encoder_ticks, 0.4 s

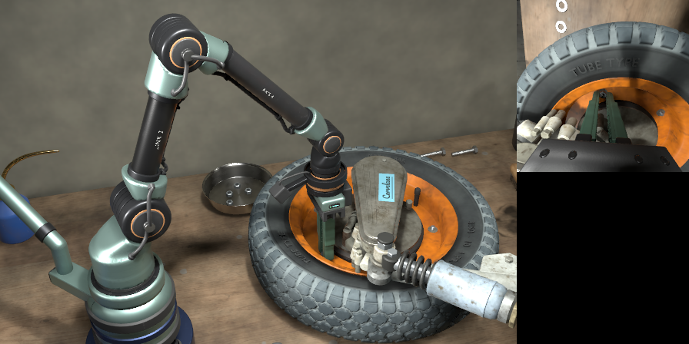R joints 31 15 125 40 8, 296 -176 92, 0 0 -100, 63 78 0, 12. Camera -546 -686 971, 64 49 -58, 58 -82 -6
2397,2215,3467,2507,2141,12

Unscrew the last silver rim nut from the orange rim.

2396,2213,3469,2507,1673,7
